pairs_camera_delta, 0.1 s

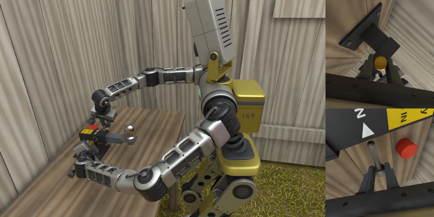R -283 79 1211, -7 59 80, -96 -26 11, 22. L -324 165 1064, -20 -23 95, -52 -80 -30, 27. Base. Camera 729, -3 -88 -47

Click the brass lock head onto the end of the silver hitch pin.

R: position x=-2 y=+1 z=-4 rotation rx=+0.5 ry=+0.0 rz=+0.0 grip=-22 | L: position x=+0 y=+0 z=+0 rotation rx=+0.1 ry=+0.0 rz=+0.0 grip=-27 | base forward=+0 left=+0 turn_left=+0.0
